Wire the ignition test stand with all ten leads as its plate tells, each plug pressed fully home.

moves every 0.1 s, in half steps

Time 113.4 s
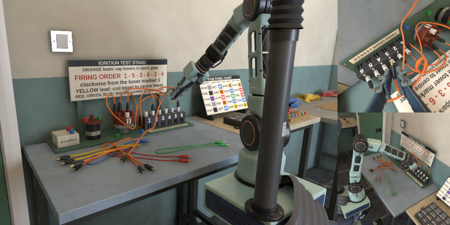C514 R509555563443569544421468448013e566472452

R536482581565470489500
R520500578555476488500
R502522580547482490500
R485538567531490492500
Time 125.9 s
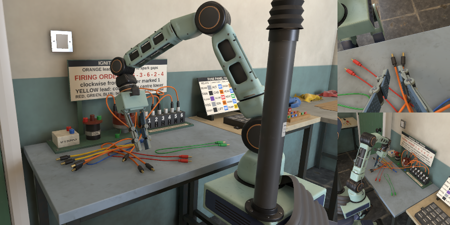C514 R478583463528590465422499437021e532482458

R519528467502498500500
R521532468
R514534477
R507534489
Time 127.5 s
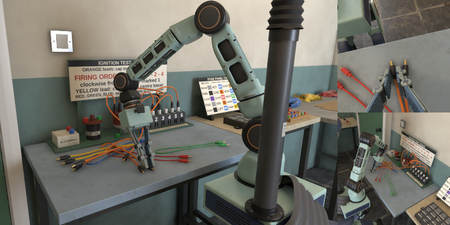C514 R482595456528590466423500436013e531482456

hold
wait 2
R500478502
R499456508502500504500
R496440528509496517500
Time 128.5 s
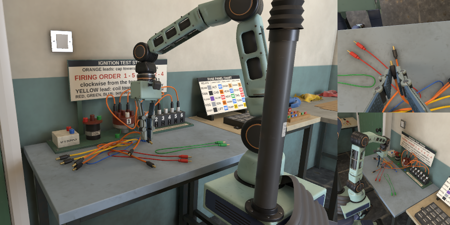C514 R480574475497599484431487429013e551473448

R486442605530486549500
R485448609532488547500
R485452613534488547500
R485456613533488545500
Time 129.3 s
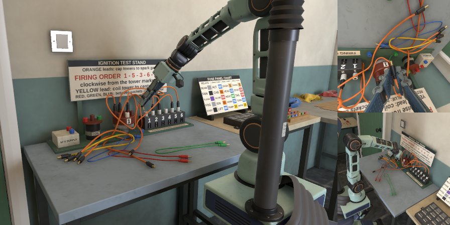C514 R474554524436574523456490411013e567471440

R484462603535494539500
R477482590530496532500
R464508579524498524500
R453530560517500515500
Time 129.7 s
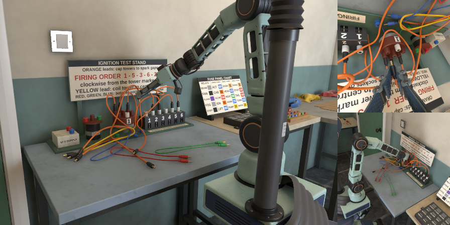C514 R469553543423555533460499408013e561472449

R453540536507500509500
R460540519
R469532510
R480518502
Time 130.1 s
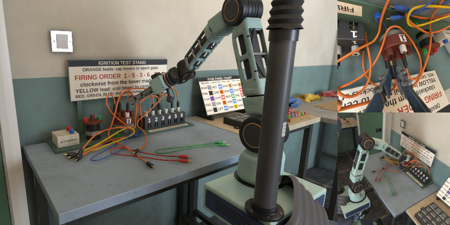C514 R462560547422552534460500408013e553475459

hold
hold
R500500500
hold
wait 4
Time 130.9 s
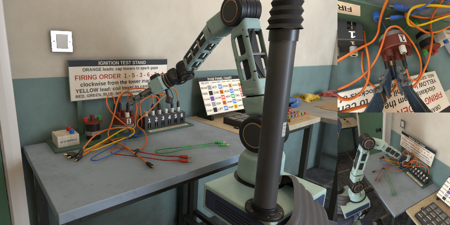C514 R461561547422552534460500408013e552475459

R500504500
R498508500
R498512500
R498512500
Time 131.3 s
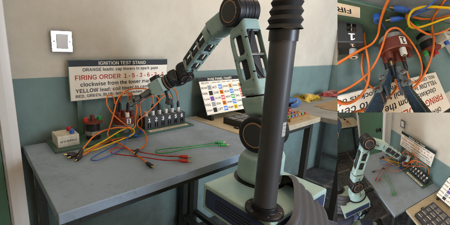C514 R461563547422552534460500408013e551476460

R500512500
R502512500
R504508498
R504506498
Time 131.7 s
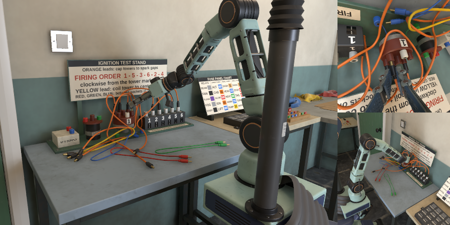C514 R461564546421552534460500408013e551476461

R500506496
R496504496
R494504500498500498500
R494504504498500498500
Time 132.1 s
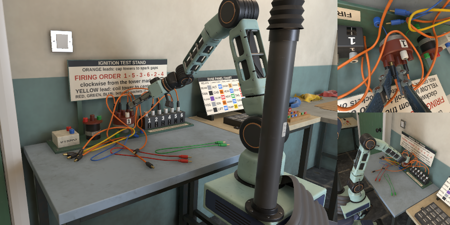C514 R461565547422553534460500408013e550476461

R498504506
R502504506
R502506504500500500500
R502508500
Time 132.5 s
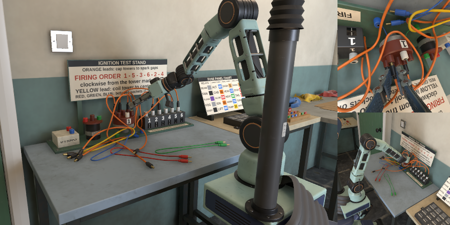C514 R461565547422553533460499408013e550476461

R500508500
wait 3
R500506502
R500510502498500498500
R500516502498500496500
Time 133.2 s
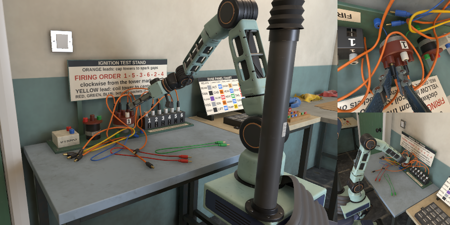C514 R461566547422553533460499408013e550476462

R500518502
R500522502
R500526502
R500526502498502496500
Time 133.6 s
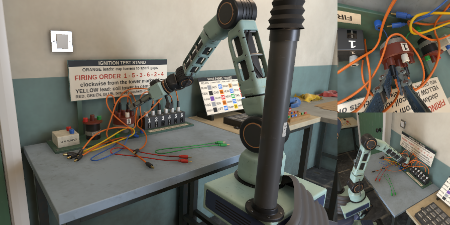C514 R461567547422553533460499408013e549477462

R498528502
R498532502
R498538502
R498542502
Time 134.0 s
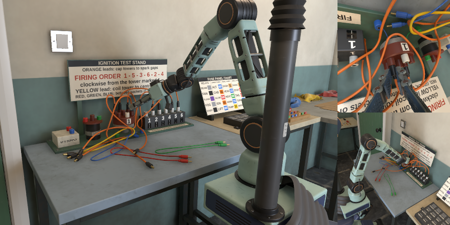C514 R461568546421552534460500408013e549477463

R498546502
R498552502
R496506504500500500500
R496506504498500498500
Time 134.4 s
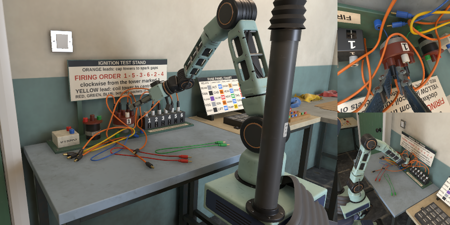C514 R461568546421550535460500408013e549477463

hold
hold
hold
hold
R496500504
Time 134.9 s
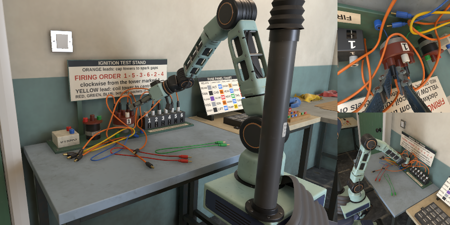C514 R461568547421551534460500408013e549477462

R496496504
hold
hold
R500500500500500500500
hold
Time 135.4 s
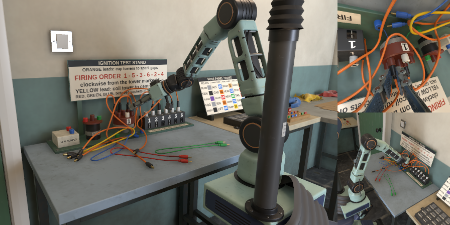C514 R461567547422552534460500408013e550477462

hold
hold
R500500500500500500510
R500500500500500500507
hold
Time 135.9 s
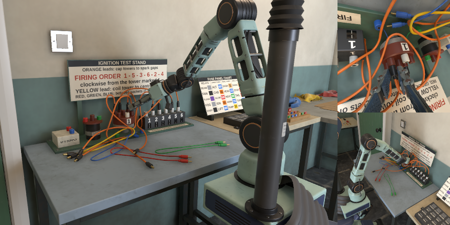C514 R461567547422552534460500408020e550477462

hold
hold
R512488495
R525472488500500502503
R530452470490504501500
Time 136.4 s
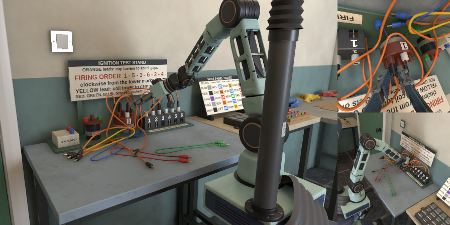C514 R464565545421551534460499408020e552475460

R522440452476506496500
R505438442466508493500
R488446447460510493500
R478450448459512491500
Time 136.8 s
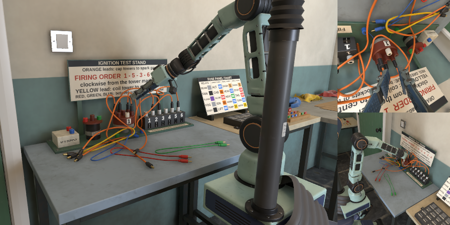C514 R465552535425560527454481413024e560472449

R476448444459514491500
R475444438455518488500
R473442436451520486500
R465448431445526484500
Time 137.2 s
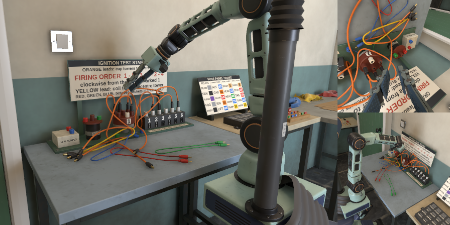C514 R459539522433572514442459430024e561471445

R456458422437530479500
R446484424436534475500
R439512433438536473500
R430546440440538471500
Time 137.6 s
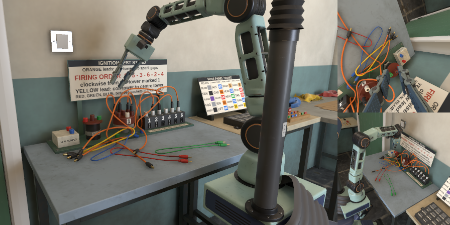C514 R448535506447585493420448469024e550474452

R428574450442536469500
R431592462450532470500
R432604471456532470500
R436604475460530469500
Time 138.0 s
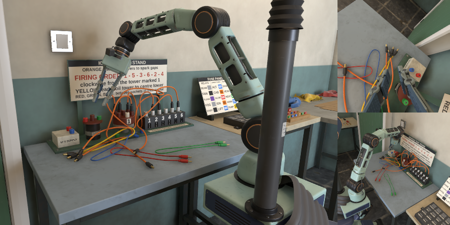C514 R433553497463588471407464509023e528485464

R436604475462528469500
R442596477468526471500
R449584480474522474500
R463562487481516480500
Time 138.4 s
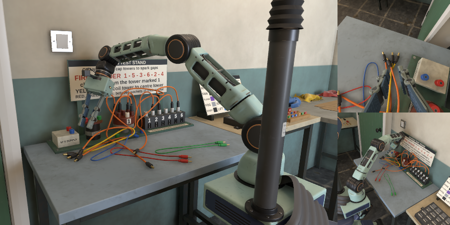C514 R421574492476586455406491533024e509505473

R475540490487512487500
R487518493
R494508498498502500500
hold
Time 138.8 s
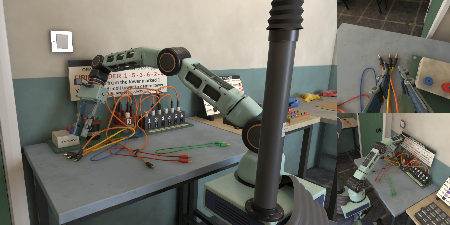C514 R417580491479585451408499538024e504513476

hold
R495504482496506496512
R491512461493510489500
R488520445491512483500
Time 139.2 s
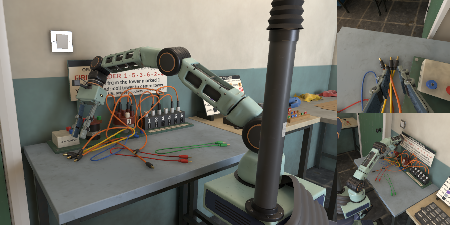C514 R416581487480584450409504542024e503513475

R489522441489514481500
R487524437489516481500
R488524443489516481500e480514474
R493526461493510487500
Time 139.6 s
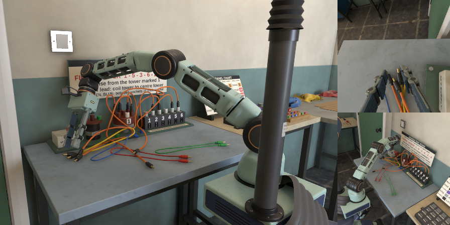C514 R413586474486582445416520551036e499515470

R495530482496504494500
R494528496
R490522503
R485510511
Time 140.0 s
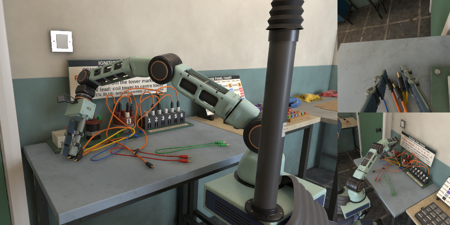C514 R412592472487582444418523552036e497519469

R481502515
R489482511
R501466508502500504488
R522464522505500510500
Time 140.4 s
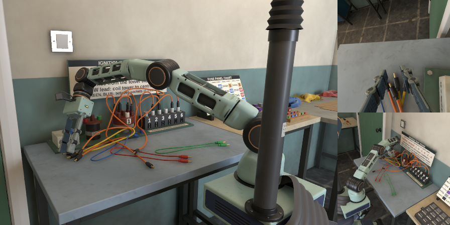C514 R410589474487582444417522552036e496522471

R537474539509502517500
R546480548513502519500
R545482546513500519500
R535488537511500515500
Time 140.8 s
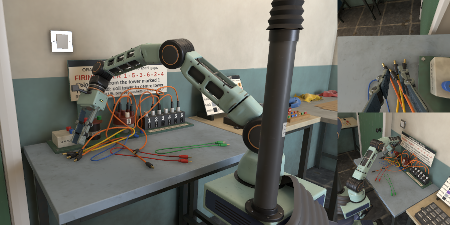C514 R419584483475583451416506554024e507505470

R526492528507500511500
R513494513
hold
hold
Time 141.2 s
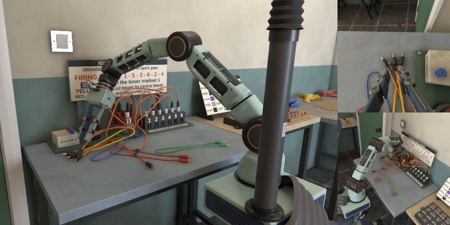C514 R422583487471584454416501554024e511500470

hold
R489508485502498500496
R478514470
R467520455502496500500
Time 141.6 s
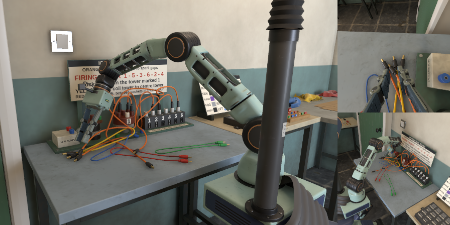C514 R420584483472584454415500553019e510501468

R462524451502496500500
R465530455
R475534466502498500500
R487534483
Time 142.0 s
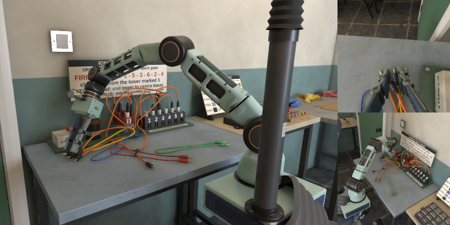C514 R413590475473585454414500551019e505505465

R496534494
R505524508
R511510519
R514506525
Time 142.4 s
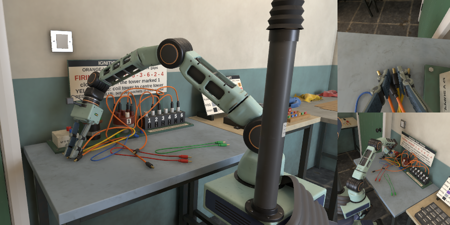C514 R413595475473585454414499551020e505506466

R514506525
R510508521502500498480
hold
hold
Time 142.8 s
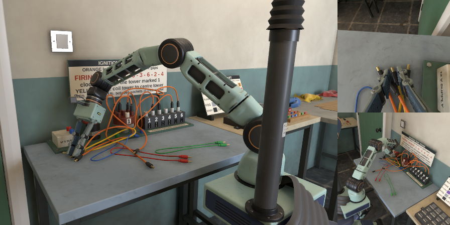C514 R415595477473584454414500550016e505506468

R503508510
hold
hold
hold
